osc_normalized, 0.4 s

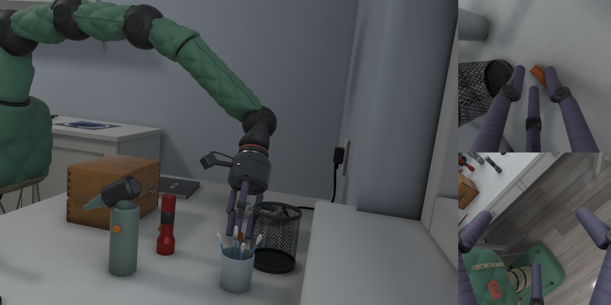R 469 -68 303, 21 77 -60, 97 -25 3, 102. L 195 857 29, 61 4 -79, -34 -89 -31, 29. Camera 868 993 289, -96 -24 -17, -26 96 9

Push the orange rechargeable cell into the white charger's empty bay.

[0.000, 0.000, 0.000, 0.000, 0.000, 0.000, -1.00, -0.007, 0.002, -0.033, 0.000, 0.000, 0.000, 0.43]
